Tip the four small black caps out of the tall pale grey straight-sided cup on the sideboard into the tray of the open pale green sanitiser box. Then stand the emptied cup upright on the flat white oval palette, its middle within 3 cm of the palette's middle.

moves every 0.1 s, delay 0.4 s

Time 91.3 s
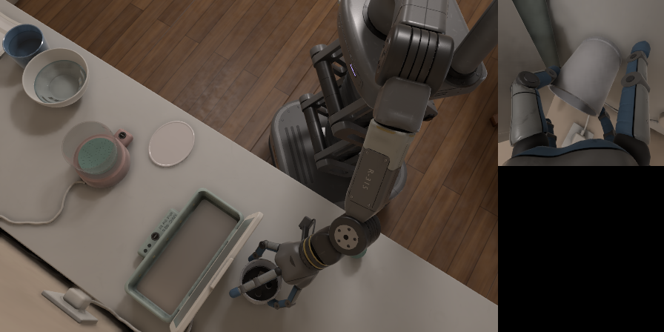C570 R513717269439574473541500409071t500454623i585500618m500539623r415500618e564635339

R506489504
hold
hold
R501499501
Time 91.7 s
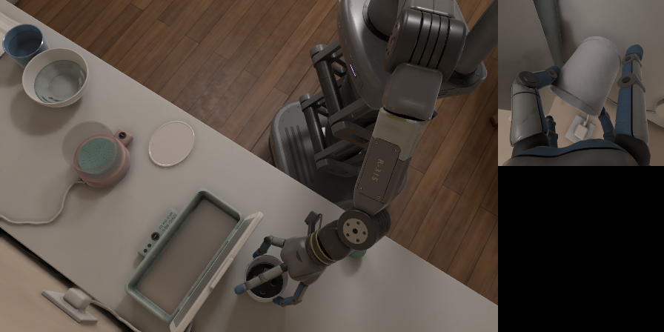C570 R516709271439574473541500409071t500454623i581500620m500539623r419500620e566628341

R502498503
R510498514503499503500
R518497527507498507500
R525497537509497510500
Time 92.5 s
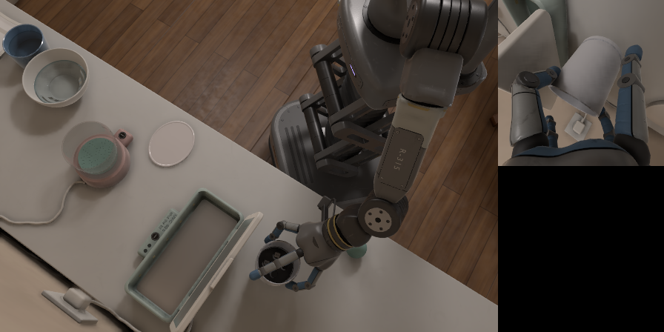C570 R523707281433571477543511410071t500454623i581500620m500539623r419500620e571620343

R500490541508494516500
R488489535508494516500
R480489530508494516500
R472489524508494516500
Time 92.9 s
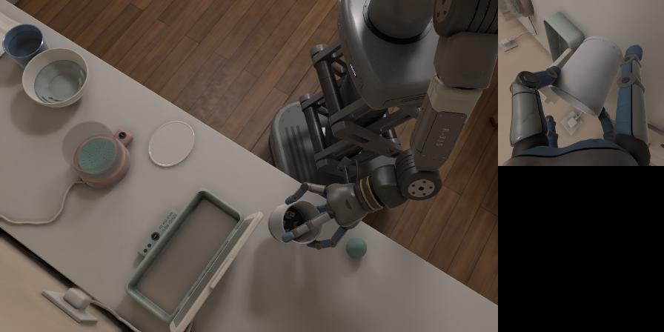C570 R531705300421558479546533418071t500454623i581500620m500539623r419500620e579613346

R468490519508493515500
R465492513509493515500
R463494509510493515500
R462496503510493514500
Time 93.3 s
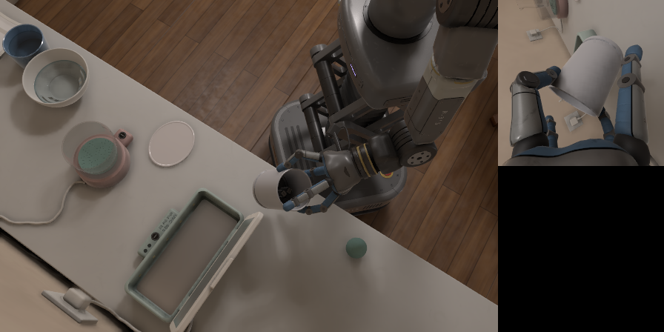C570 R523700313412540477543553427071t500454623i581500620m500539623r419500620e576612347

R462498499511493513500
R464501494512493513500
R465503491512493513500
R467505487512493513500
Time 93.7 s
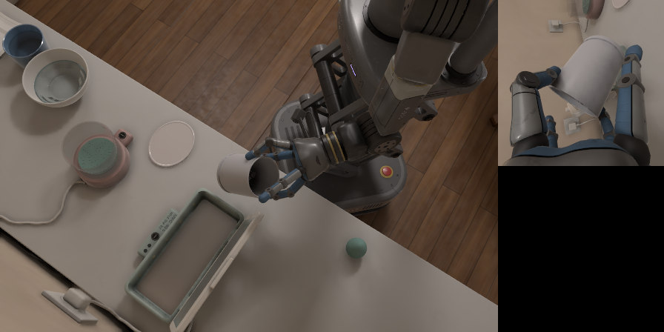C570 R507697316408525471538571441071t500454623i581500620m500539623r419500620e564617347

R469506485513493512500
R472508482513493512500
R474509480513493512500
R477511480513494511500
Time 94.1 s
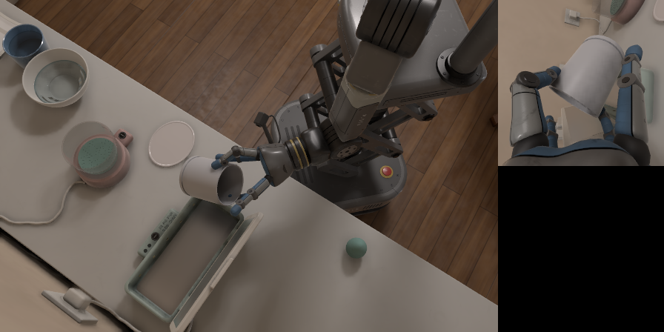C570 R491699311407513465528587459071t500454623i581500620m500539623r419500620e553626347

R481513482514494511500
R489512487515496510500
R495509493516498509500
R499504497516498509500
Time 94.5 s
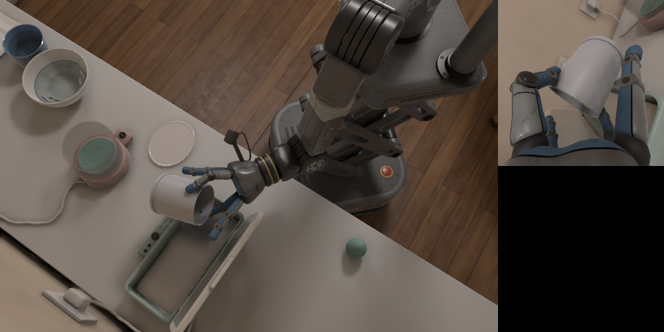C570 R479703303410505458515597479071t500454623i581500620m500539623r419500620e545637348

R501500500516499509500
R501499501516500509500
R501499501516500508500
R501498501515499508500
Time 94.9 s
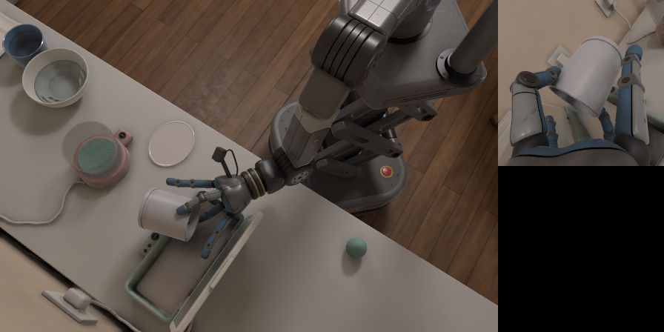C570 R475708298411503454501600503071t500454623i581500620m500539623r419500620e543645348

R501498501514499507500
R501498501512500507500
R501498501511500506500
R501498501511500506500
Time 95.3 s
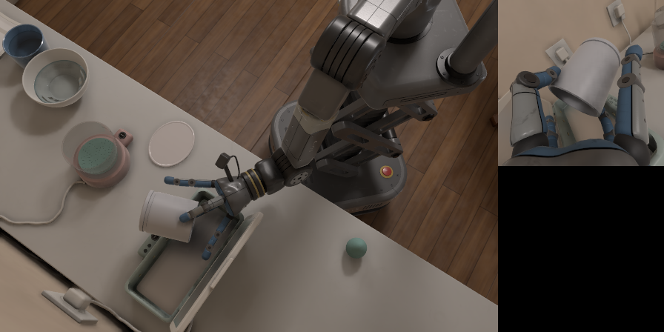C570 R475708298411503454489596527071t500454623i581500620m500539623r419500620e543645348

R501498501512500506500
R501499501512499506500
R501498501511499507500
R500498502511500507500
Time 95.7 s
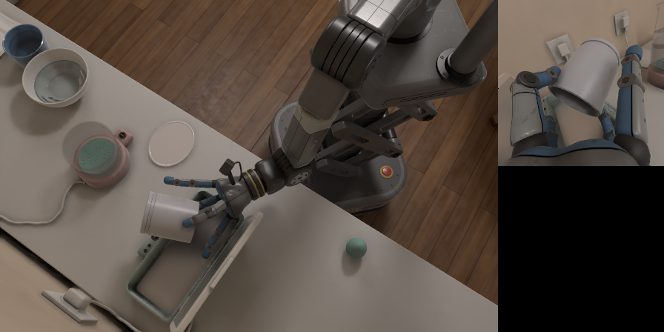C570 R475708298411503455479587546071t500454623i581500620m500539623r419500620e543645348

R500498501512500506500
R501498501511500506500
R501498501511500506500
R501499501511500506500
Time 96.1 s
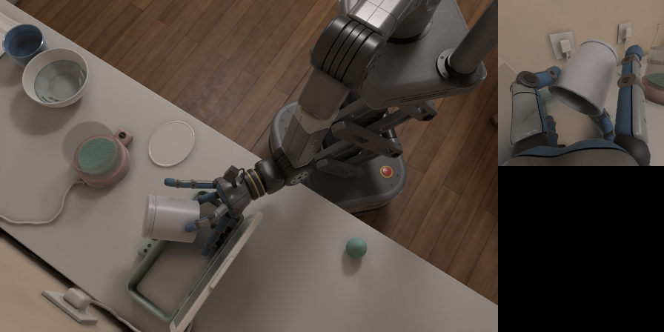C570 R475708298411502454472576558071t500454623i581500620m500539623r419500620e543645348

R501498501509500505500
R501498501505500503500
hold
hold
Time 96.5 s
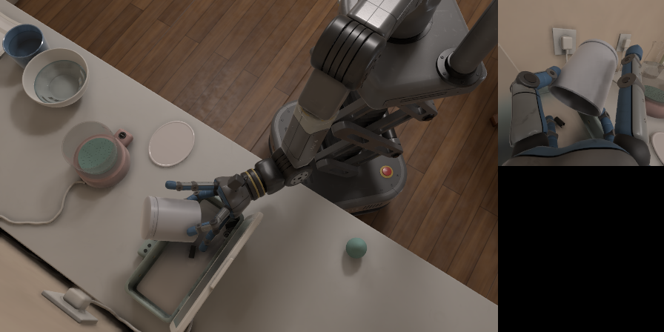C570 R475708298411503455466563570071t500454623i581500620m500539623r419500620e543645348

hold
hold
hold
hold
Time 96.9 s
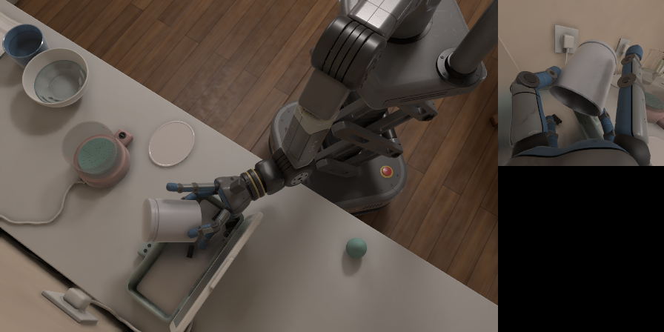C570 R475708298411503455465558573071t500454623i581500620m500539623r419500620e543645347

hold
hold
hold
R500496505496502498500
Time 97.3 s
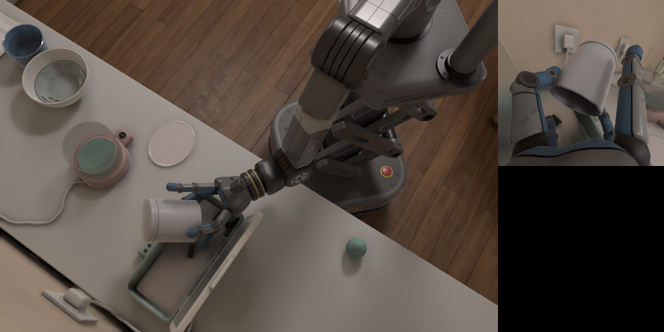C570 R475708298411503455465559573071t500454623i581500620m500539623r419500620e543645348

R499494509491505496500
R498492512487507494500
R497492513486508493500
R497493513485508493500
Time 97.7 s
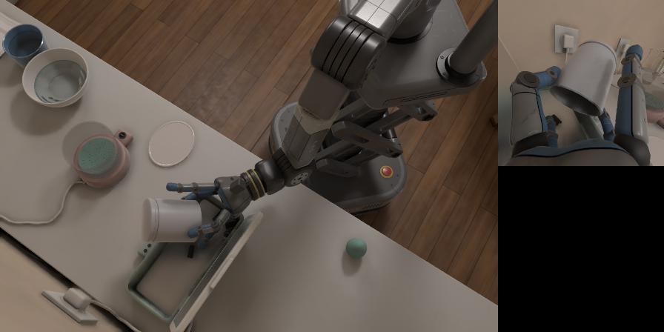C570 R475708299410503456466561572071t500454623i581500620m500539623r419500620e543644348

R497494514485508493500
R497494514484509492500
R497494514484509492500
R497495513485508493500
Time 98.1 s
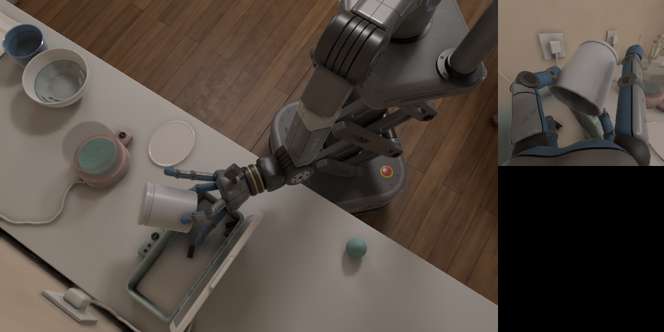C570 R474705304406504465481577561071t500454623i581500620m500539623r419500620e544641347

R497496514485508493500
R498496514485509493500
R498497513485509494500
R498498513485509494500
